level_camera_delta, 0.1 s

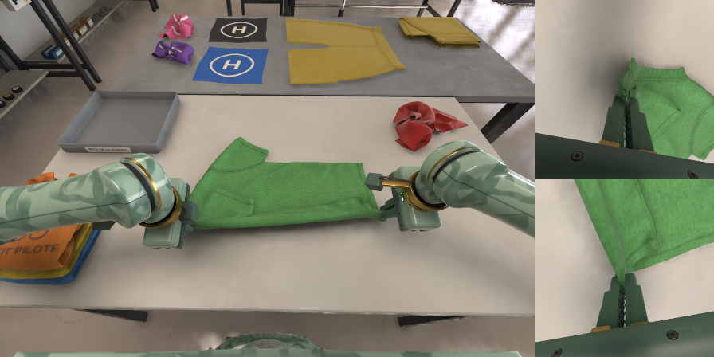R 263 455 241, 0 97 24, 0 -24 97, 4. L -167 441 203, -1 98 22, -1 -22 98, 4. Base. Head 0 54. Camera 515, 0 81 59, 100 0 0

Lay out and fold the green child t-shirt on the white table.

R500514489499500499502 L499518486499500500497 B500500500
